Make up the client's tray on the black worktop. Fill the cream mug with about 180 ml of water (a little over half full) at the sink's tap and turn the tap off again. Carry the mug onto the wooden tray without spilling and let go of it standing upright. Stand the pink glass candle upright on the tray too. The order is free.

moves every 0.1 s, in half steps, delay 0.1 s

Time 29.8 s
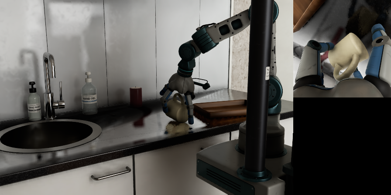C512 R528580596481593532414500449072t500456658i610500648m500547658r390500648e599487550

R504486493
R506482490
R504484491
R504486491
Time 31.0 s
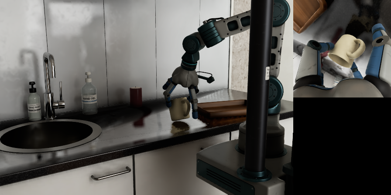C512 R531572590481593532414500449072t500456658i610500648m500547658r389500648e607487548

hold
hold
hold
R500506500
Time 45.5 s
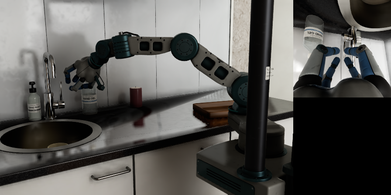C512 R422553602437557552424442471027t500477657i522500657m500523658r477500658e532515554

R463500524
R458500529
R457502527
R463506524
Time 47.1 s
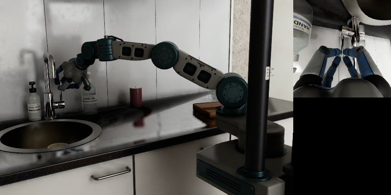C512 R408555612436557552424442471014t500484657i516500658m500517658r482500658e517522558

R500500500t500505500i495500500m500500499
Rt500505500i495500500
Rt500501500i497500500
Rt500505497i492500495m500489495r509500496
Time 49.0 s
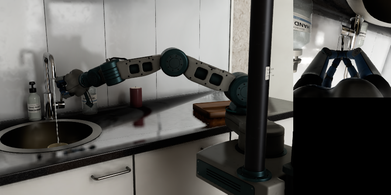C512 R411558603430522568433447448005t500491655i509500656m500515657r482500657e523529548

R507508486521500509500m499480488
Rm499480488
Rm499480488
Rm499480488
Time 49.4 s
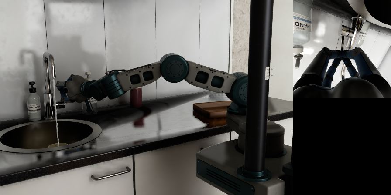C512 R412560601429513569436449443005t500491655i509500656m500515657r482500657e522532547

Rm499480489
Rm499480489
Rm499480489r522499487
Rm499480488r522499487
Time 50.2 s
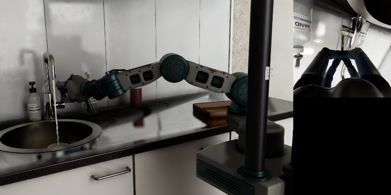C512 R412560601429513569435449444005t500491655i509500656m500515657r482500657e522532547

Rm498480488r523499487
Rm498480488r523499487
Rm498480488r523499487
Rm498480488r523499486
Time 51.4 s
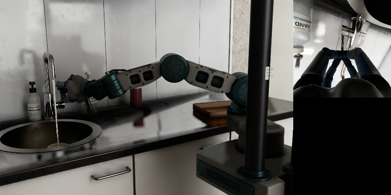C512 R412560601429513569435449444005t500491655i509500656m500514657r482500657e522532547

Rm498480488r523498486
R500496502500500500500m498480488r523498486
R496490509488500495500m498480488r523498486
R492484518475500490500m498481488r523498486
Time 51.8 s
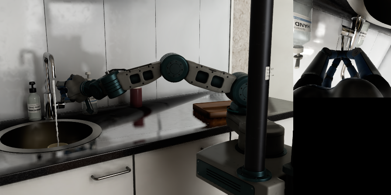C512 R412559602429517569434448446005t500491655i509500656m500514657r482500657e522531547

R490482525468500487500m498481488r523498486
R490484525468500487500m498481489r523498486
R490486527468500487500m498481489r523498486
R488488528468500487500m498481489r523498486
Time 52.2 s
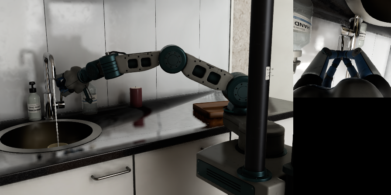C512 R410557606432538563429443458005t500491655i509500656m500514657r482500657e522525551

R489490530468500487500m497481489r523498486
R488492528470500489500m497481489r523498486
R491496523482500494500m497481489r523498486
R494500518m497481489r523498486
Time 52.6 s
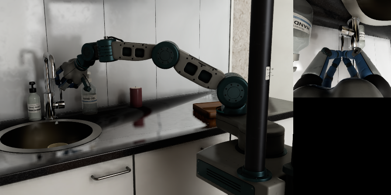C512 R408555611437557552424442471005t500491655i509500656m500514657r482500657e517522557

R495500514m497481489r523498486
Rm497481489r523498486
Rm497481489r523498486
Rm497481489r523498486
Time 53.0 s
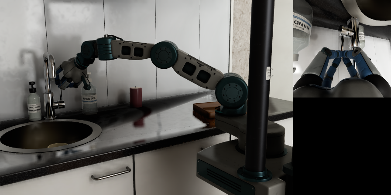C512 R408555611437558551423442471005t500491655i509500656m500514657r482500657e516522558

R497500511t500509495i485500491m498485492r517498490
R498500507t500503498i495500497m499495497r506499497
R499500504t500499500i501500500m500501500r499500500
R499500504t500496500i504500500m500503500r497500500
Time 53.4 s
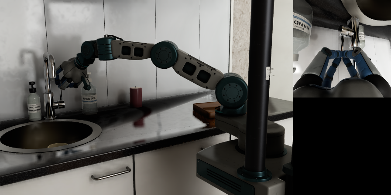C512 R408555611437558551424442471006t500490655i509500656m500516657r481500657e516522558

R501500504t500494501i506500501m500505500r495500500
R510498498t500488502i513500501m500508500r492500500e510502500
R522496488i514500501m500508500r495500500
R534492477i509500501r499500500
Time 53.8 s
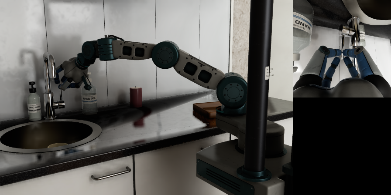C512 R409555611436557552424442471022t500481657i518500657m500522657r476500657e517522558

R540492470i503500501m500501500r502500500
R543496467m500498500
R542500469i499500500
R535500473
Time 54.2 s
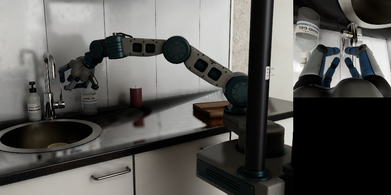C512 R419553604436557552424441471028t500477657i524500658m500524657r476500657e529516555

R526502479
R514502490
R503500497
hold
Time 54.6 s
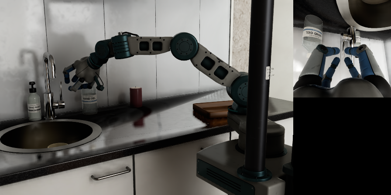C512 R422553601436557552424442471027t500477657i523500657m500523657r477500657e532514554

hold
R506502490501494494500t500493500i506500500m500506500r494500500
R511508477503490489500t500482500i518500500m500518500r482500500
R512514464506484484500t500474500i529500500m500529500r471500500
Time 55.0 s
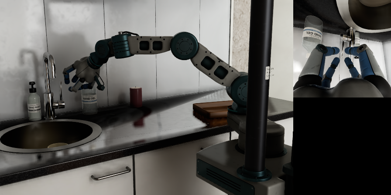C512 R423554600437559550423444469033t500474657i526500657m500526657r474500657e532514554

R512518456505480480500t500470501i536500500m500536500r464500500e510496491
R507520455506476476500t500469500i533500500m500533500r468500500
R501524454506476476500
R496528451506476476500t500488499r489500499
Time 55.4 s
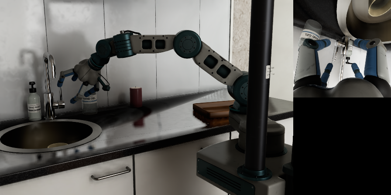C512 R425558591439566544422458454108t500437658i564500658m500563658r437500658e534512552

R495526454508474475500
R497524455508474473500
R497524455506476474500
R497526453506476476500
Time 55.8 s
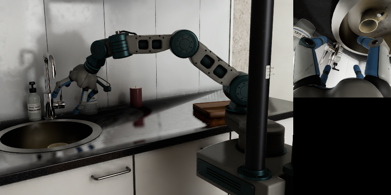C512 R424564580444574537426476437121t500430657i570500658m500570658r430500657e531512549

R497526453506476476500
R497526455506476476500
R495524454508476475500
R497524453508476475500
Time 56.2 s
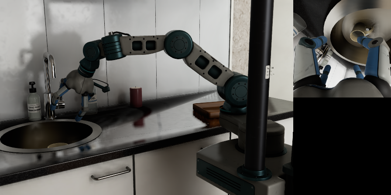C512 R424571569453583531438494422122t500430657i571500658m500570658r430500657e524512545

R497526453506476476500
R497526453506476474500
R497526453508476473500
R495526454508474475500
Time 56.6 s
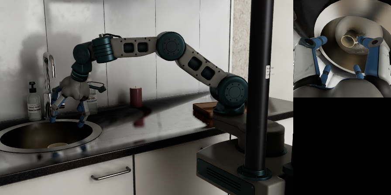C512 R423575560463588528451508413122t500430657i571500658m500570658r430500657e518513541

R494528458506476476500
R488540476506476476500
R479554497509476477500e443538479
R469564526508480482500
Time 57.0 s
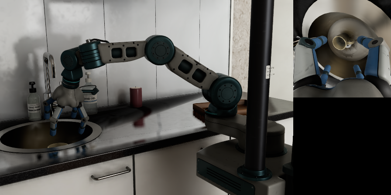C512 R421583553474593528471520406122t500430657i571500658m500570658r430500657e509516534

R467566543504486484500
R472554544503490489500
R479540532503492495500
R490520517502496500500
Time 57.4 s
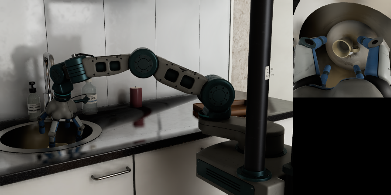C512 R415597561482594528485526405122t500430657i571500658m500570658r430500657e496527534

hold
R498498500
hold
hold
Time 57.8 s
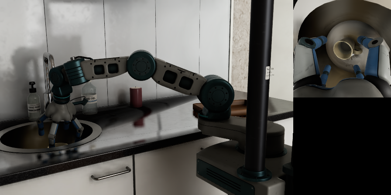C512 R414598562481594529485526405122t500430657i571500658m500570658r430500657e495528534

R507486488500502502500t500506500i495500500m500495500r507500500
R517468475499506504500t500512500i489500500m500489500r513500500
R527448460498508507500t500512500i489500500r513500500
R534436454497512511500t500512500i489500500m500489500r512500500
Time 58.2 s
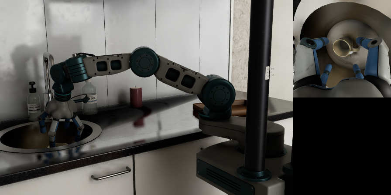C512 R417593559480594529481525405107t500438657i564500658m500564658r438500657e497525533

R535432465494518516500t500512500i488500500m500489500r512500500e560458502
R530438488491522521500t500512500i488500500m500489500r512500500e560470516
R520454516492526525500t500512500i488500500m500488500r512500500
R512468532492526525500t500512500i488500500m500488500r512500500
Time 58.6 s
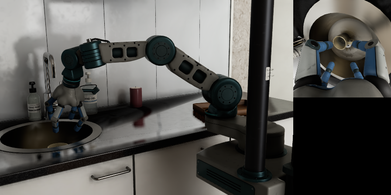C512 R423579554469591528463516409077t500454658i549500658m500550658r453500657e513515535

R507474537492526525500t500512500i487500500m500487500r512500500
R506474542492526525500t500512500i487500499m500487499r512500500
R506474540492526527500t500512500i487500500m500486500r512500500
R506474540492526527500t500512500i487500500m500487500r512500500
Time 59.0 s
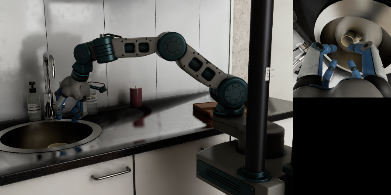C512 R424573563458586530443502418047t500469658i535500657m500535658r467500657e521513541

R508474539492526525500t500505500i488500500m500488500r510500500
R508474539492524525500t500504500i494500500m500494500r505500500
R506474540492524527500t500502499i498500499m500497499r502500499
R506474540492526527500t500507498i493500497m500493497r507500497e532500515
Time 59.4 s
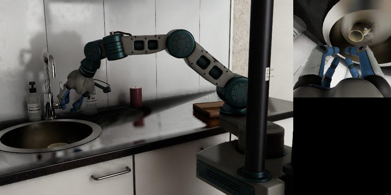C512 R425568570450580534431487428030t500476658i525500658m500525658r475500658e527511545

R506476540492526527500t500502499i496500499m500496499r503500499e526504512
R506476540492526527500t500504498i492500497m500492497r507500497
R508474539492526525500t500497501i502500501m500502501r498500501
R507474537492526525500r497500502
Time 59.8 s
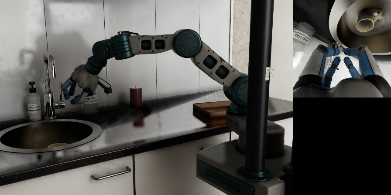C512 R426562579442571540423468444020t500480656i519500655m500519656r481500655e533512547

R506474540492526527500i504500502m500504502
R501476545494526526500
R490478558493522522500
R480480569495518520500
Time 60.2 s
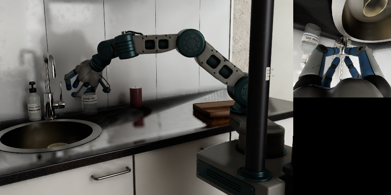C512 R427557589438562548422451462027t500477657i523500657m500523657r477500657e536511549

R479484565496514516500
R483490549498510509500
R488494526
R496498507500502502500
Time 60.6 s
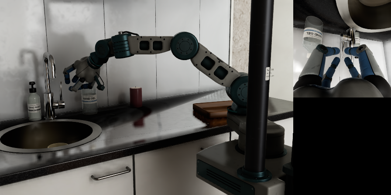C512 R422554601437558552423443471027t500477657i523500657m500523657r477500658e532514554

hold
hold
R490500509
R478500520
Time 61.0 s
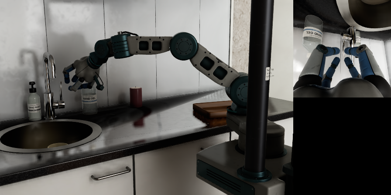C512 R422553601437557552424442471027t500477657i523500657m500523657r477500658e532514554

R466502529e464522513
R461500534e456528515
R461502532
R465504527
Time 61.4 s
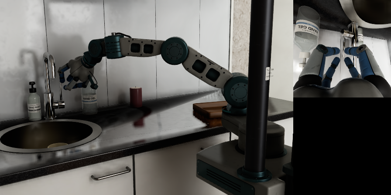C512 R413554609437558552423442471027t500477657i523500657m500523657r477500658e522519557

R470506520
R475508516
R486506510
hold
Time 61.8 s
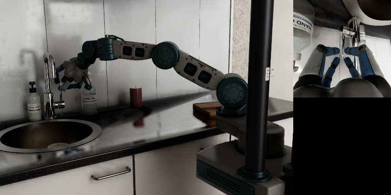C512 R408555612437558552423442471027t500477657i523500657m500523657r477500658e517522558

hold
hold
Rt500504500i496500500m500495500r505500500
R500500500
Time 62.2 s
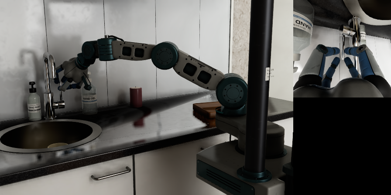C512 R408555612437557552424442471026t500478657i522500657m500522658r477500658e517522558

Rt500504500i495500500m500495500r505500500
Rt500504500i495500500m500501500r505500500
Rt500504500i495500500r505500500
Rt500504500i495500500m500501499r505500500
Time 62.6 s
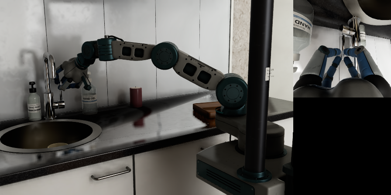C512 R408555612437557552424442471019t500483657i517500657m500521658r483500658e517522558

Rt500505500i495500500r506500499
Rt500505500i500500499r501500499
Rt500505500i501500500r500500499
Rt500505500
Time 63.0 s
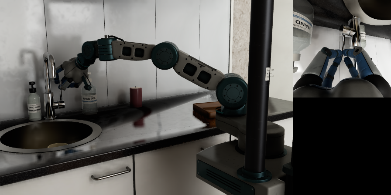C512 R408555612437557552424442471015t500488657i515500658m500522658r485500658e517522558

Rt500505500
Rt500502499i496500498m500496498r505500498
Rt500507495i487500493m500487494r514500493
Rt500512492i479500488m500479489r521500488
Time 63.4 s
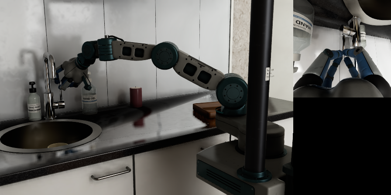C512 R408555612437557552424442471010t500492657i514500657m500521657r486500657e517522558

Rt500513492i479500488m500477488r522500487
Rt500511493i483500491
Ri484500491
hold
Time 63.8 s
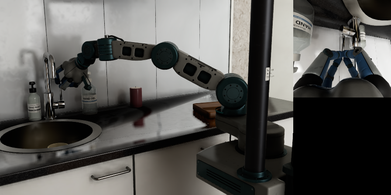C512 R408555612437558552424442471007t500493656i511500655m500519657r487500657e517522558

Ri482500489m500480489
R500500500502500501500
R504502491514500507500
R507506480526500512500
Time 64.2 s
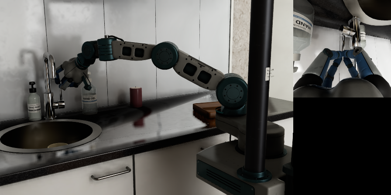C512 R408555612437556553424442470007t500493656i511500655m500519657r487500657e517522558

R510508473532500513500
R510510475532500513500
R510512475532500513500
R509512477530500511500e511528477
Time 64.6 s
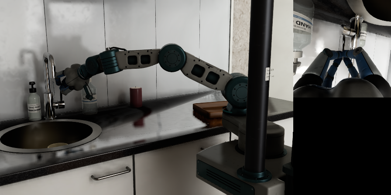C512 R410556607432537563430443457007t500493656i511500655m500519657r487500657e522524553

R505506486520500507500
R501502496505500503500
R496494509489500497500
R490488519475500490500
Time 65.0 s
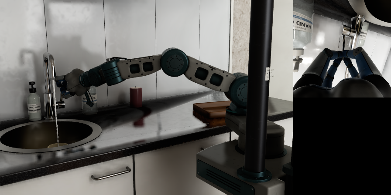C512 R411557605431528566432445452007t500493656i511500655m500519657r487500657e523528550

R488488526470500487500
R488490526468500487500
R488492528468500487500
R488494528470498489500
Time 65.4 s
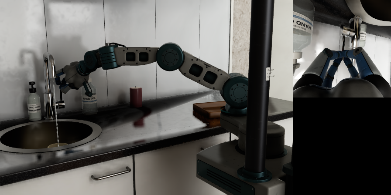C512 R409555609435549558426442465007t500493656i511500655m500519657r487500657e520523554

R491496523482498494500
R492498516
R495500514
hold
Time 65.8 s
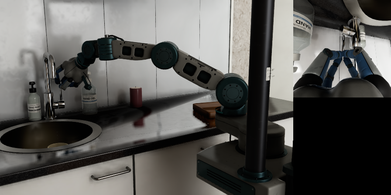C512 R408555612437558551423443471007t500493656i511500655m500519657r487500657e516522558

R495500512
hold
Rt500509495i486500492m500485492r516500491
R496500507t500503498i495500497m500495497r506500497
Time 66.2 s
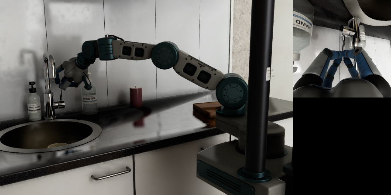C512 R408555612437558551424443471007t500493656i511500655m500519657r487500657e516522558

R497500503t500499500i501500500m500501500r499500500
R499500502t500497500i503500500m500503500r497500500
Rt500495500i506500501m500505500r495500500
R507498496t500485500i512500501m500509500r491500499
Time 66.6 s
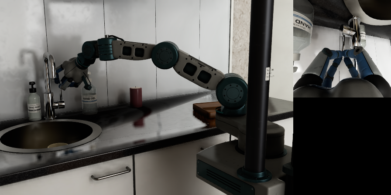C512 R408555612436557552424442471012t500491656i513500655m500522657r484500657e517522558

R520494489t500486501i513500502m500509500r492500500
R534490477t500491501i508500501m500503500r495500500
R542492471i502500501m500497500
R543496467t500500501i498500501m500493501e542480487
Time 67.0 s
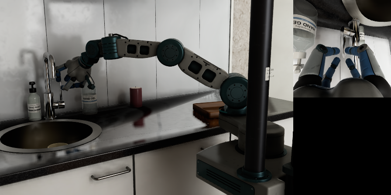C512 R414553608436557552424442471032t500477657i525500657m500528657r477500657e524518557

R542498469e540488488
R535500473i499500500
R526500481m500499500
R514502488
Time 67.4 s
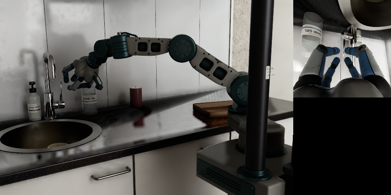C512 R421553603436557552424442470027t500477658i523500658m500523658r477500657e531516555

hold
hold
hold
R506504490501496494500t500494500i506500500m500506500r494500500
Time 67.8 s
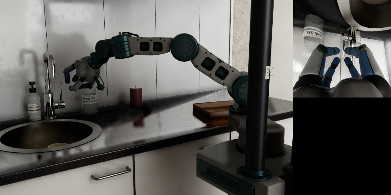C512 R422553602436557552424442471027t500477658i523500657m500523658r477500657e532515554

R511508477503490489500t500482500i518500500m500518500r482500500
R512512464504484484500t500476500i529500500m500529500r471500500
R512516456505480480500t500471501i536500500m500536500r464500500
R507522453506476476500t500468500i533500500m500533499r468500500
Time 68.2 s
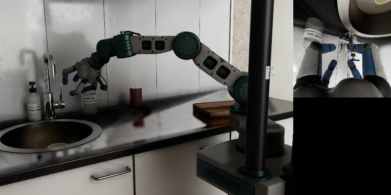C512 R425556595438562547422452461077t500453658i549500658m500549658r451500658e535513552

R501524452506474476500m500522499
R497524453506476476500r489500500
R497526455508476475500
R495526454508474475500
